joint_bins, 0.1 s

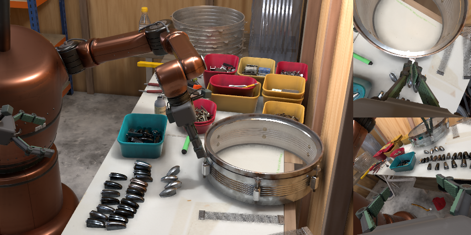R joints 60 57 -16 124 -79 64 -5, 534 -6 149, 8 87 -48, 95 -22 -23, 138. L joints 125 69 -93 68 -90 90 82, 820 361 120, 18 29 -94, 85 -53 0, 5. Torso joints 65. Camera 1869 -443 941, -73 50 -47, 56 83 0

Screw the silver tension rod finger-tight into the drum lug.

128 128 128 128 128 128 128 255 125 133 131 132 130 122 108 0 128
